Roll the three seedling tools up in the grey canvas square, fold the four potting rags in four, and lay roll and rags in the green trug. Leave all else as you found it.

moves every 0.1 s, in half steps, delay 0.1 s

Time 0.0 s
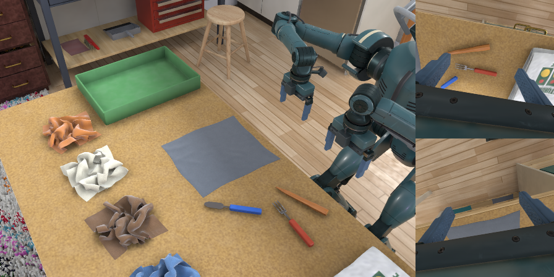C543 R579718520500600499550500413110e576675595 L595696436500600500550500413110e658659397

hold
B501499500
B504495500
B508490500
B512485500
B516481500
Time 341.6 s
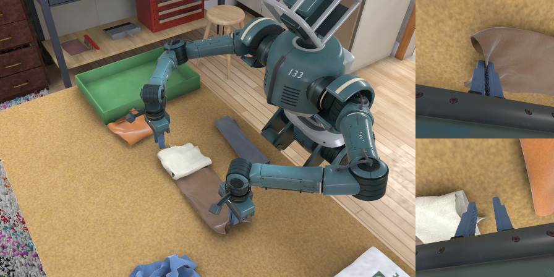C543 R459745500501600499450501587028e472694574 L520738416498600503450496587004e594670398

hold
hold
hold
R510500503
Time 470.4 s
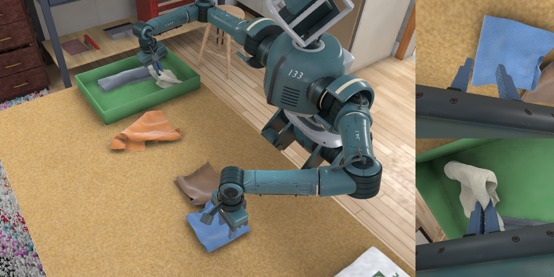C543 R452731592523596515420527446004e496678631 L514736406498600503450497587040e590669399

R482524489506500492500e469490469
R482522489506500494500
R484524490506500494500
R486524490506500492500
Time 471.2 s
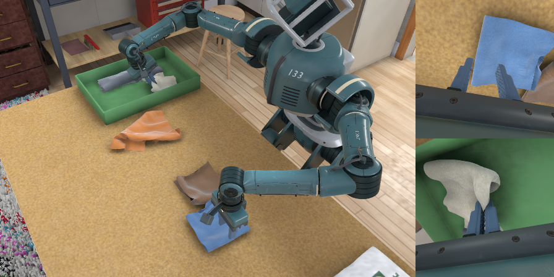C543 R445741587533592523424540449004e486677619 L514736406498600503450497587040e590669399

hold
hold
R500500500500500500536
R498500500
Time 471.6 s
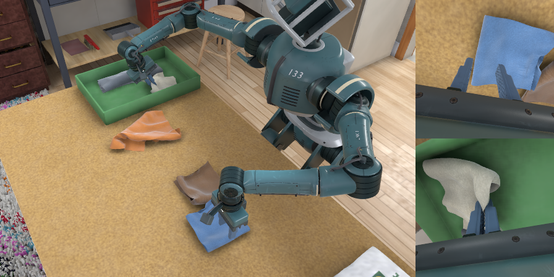C543 R445741587533591523424541449004e486677619 L514736406498600503450497587040e590669399

hold
hold
hold
hold
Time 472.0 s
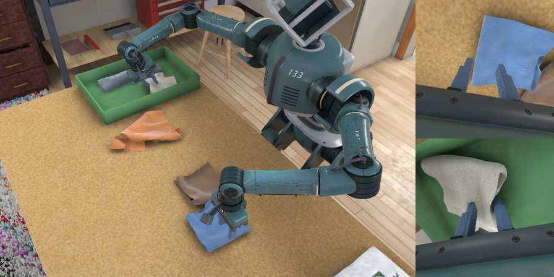C543 R445741587533591523424541449038e486677619 L514736406498600503450497587040e590669399

hold
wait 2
R498500498
R498498498
R496498498
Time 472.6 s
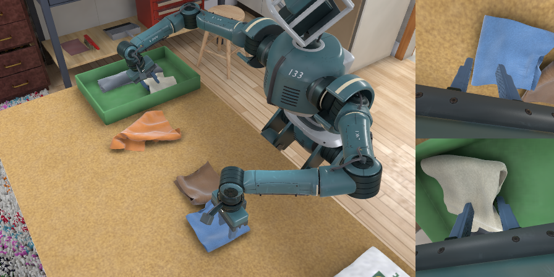C543 R445741587534591523425541449040e486677619 L514736406498600503450497587040e590669399

R496496498
R496494498
R496488498498500502500
R494480496494500508500
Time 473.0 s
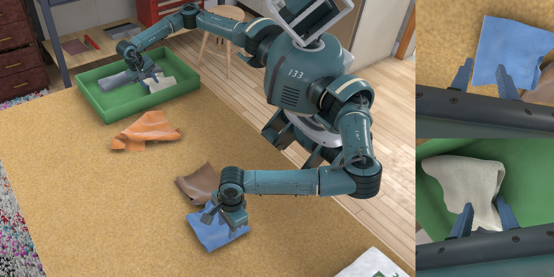C543 R444740587533591523424541449040e485677618 L514736406498600503450497587040e590669399

R494474496492500510500
R494468496492500512500
R500468500492500514500
R506470504490500516500
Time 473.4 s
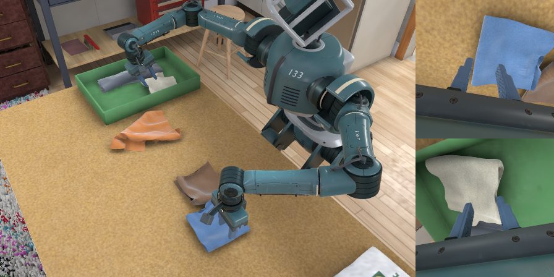C543 R443734586526595518422531446040e488676621 L514736406498600503450497587040e590669399

R516472508490500516500
R528474515487500518500
R539474523487500518500
R547474531488500516500
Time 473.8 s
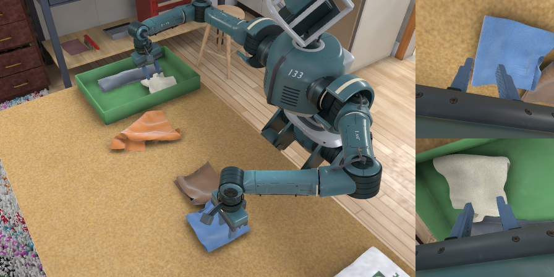C543 R447727588513599509418516444040e496676630 L514736406498600503450497587040e590669399

R539480525492500512500
R520490513496500506500
hold
hold
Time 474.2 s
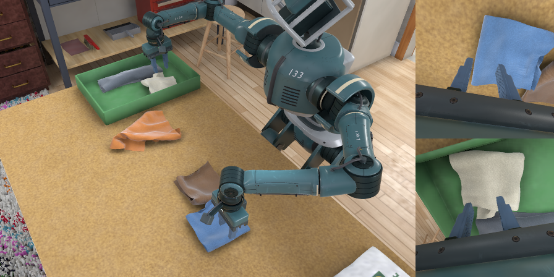C543 R454724593505600504418507444040e508679639 L514736406498600503450497587040e590669399

hold
R510510510500500500492
R517520521498500502500
R521524527498500504492
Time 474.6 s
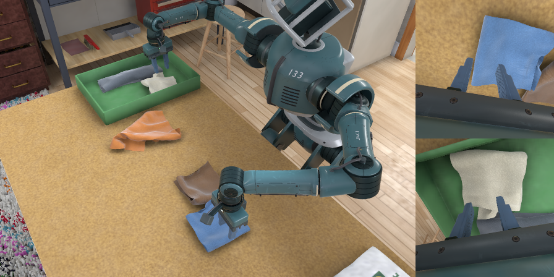C543 R455725594505600504418507444035e508680640 L514736406498600503450497587040e590669399

R519524525498500504492
R517524521
R517524519498500502492
R515524518498500504500
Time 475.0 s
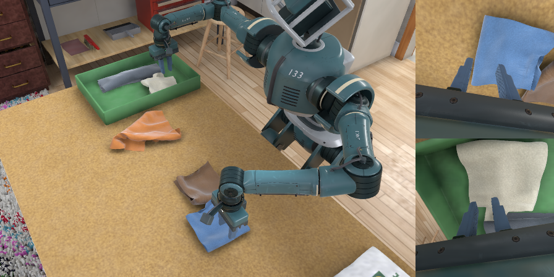C543 R459731599503600502418504443020e516682644 L514736406498600503450497587040e590669399

R514524516498500504493
R510524514498500502500e524510509
R508524512498500502497e520512507
R508524510
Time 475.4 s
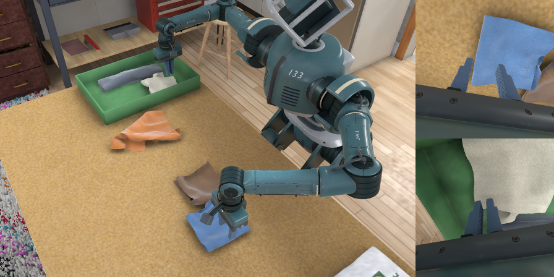C543 R462737603500600500418501443000e523684646 L514736406498600503450497587040e590669399

R508526510
R508526510
R504522506
R502518502
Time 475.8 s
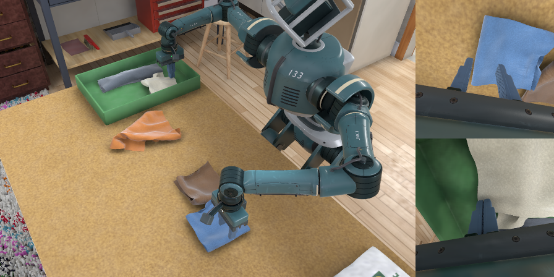C543 R463742605500600500418500443000e525684647 L514736406498600503450497587040e590669399

R500516500
R500512500
R500508500
hold
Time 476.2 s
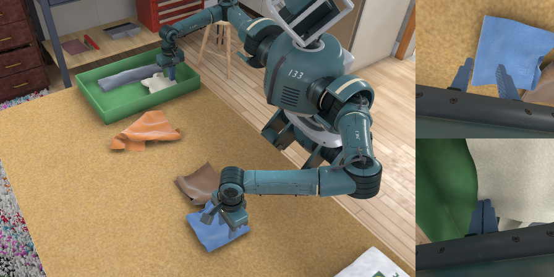C543 R463745605500600500418500443000e525684647 L514736406498600503450497587040e590669399

hold
R500502502
R498502504
R496502506
R494502508
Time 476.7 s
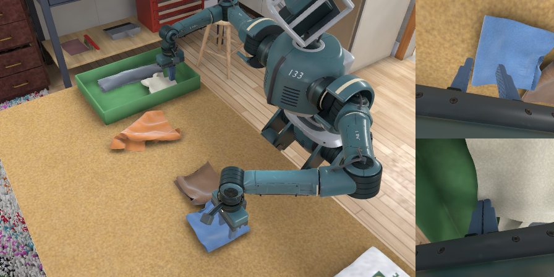C543 R463745605500600500418500443000e525684647 L514736406498600503450497587040e590669399

R492502512
R490502516
R485502518
R483502518
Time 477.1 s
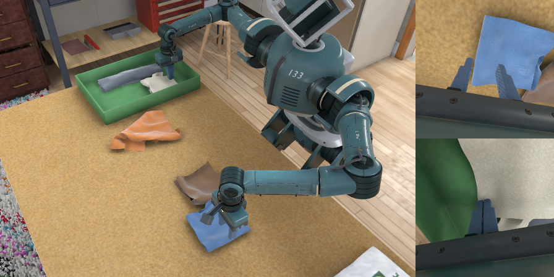C543 R461745608500600500418500443000e525684647 L514736406498600503450497587040e590669399

R483502522
R483502522
R488502514
hold
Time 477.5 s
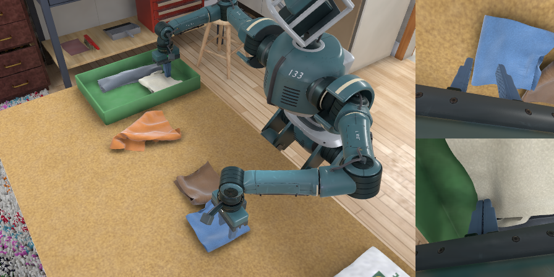C543 R458745612500600500418500443000e524683647 L514736406498600503450497587040e590669399

hold
hold
R500494500500500500540
R500484500500500500540
R500476500500500500540e502506500
